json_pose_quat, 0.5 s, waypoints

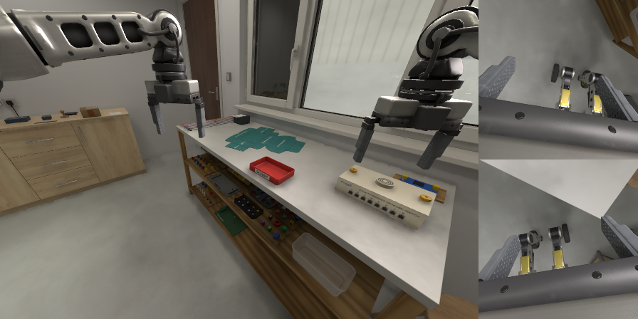R 493 -220 267, 0 0 -100, 0 -100 0, 110. L 488 270 293, 0 0 -100, 0 -100 0, 110. Base. Camera 128 22 427, 85 21 -48, 24 -97 0
{"right": {"position": [0.493, -0.220, 0.267], "rotation": [0.000, 1.000, 0.000, 0.001], "gripper": 0.110}, "left": {"position": [0.488, 0.270, 0.293], "rotation": [0.000, -1.000, 0.000, -0.001], "gripper": 0.110}, "base": [0.000, 0.000, 0.000]}

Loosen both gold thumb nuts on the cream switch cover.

{"right": {"rotation": [0.000, 1.000, 0.000, 0.000]}, "left": {"rotation": [0.000, -1.000, 0.000, 0.000]}, "base": [0.141, 0.000, 0.000]}
